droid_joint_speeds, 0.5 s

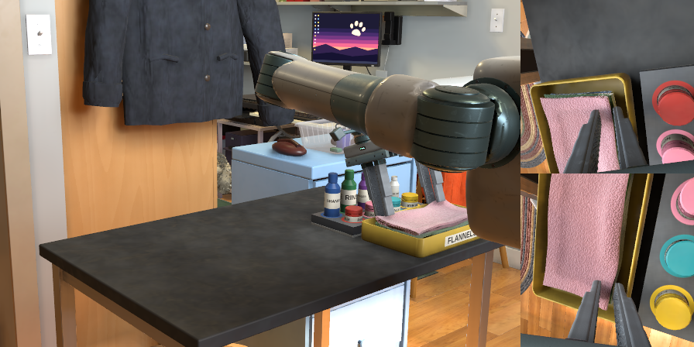R joints 90 53 -97 103 -76 97 -40, 510 -327 825, -34 0 -94, 94 1 -34, 19. L joints 96 -3 -105 77 119 -81 -15, 507 -135 825, -34 0 -94, 94 1 -34, 19. Torso joints 594. Base. Camera -543 1105 1274, 75 -62 -22, -64 -77 1

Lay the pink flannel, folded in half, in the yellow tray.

[0.07, 0.12, 0.06, 0.23, -0.13, -0.09, 0.10, 0.85, 0.15, 0.02, -0.03, 0.22, -0.13, 0.13, 0.19, 0.85, 0.002, 0.000, 0.000, 0.000]
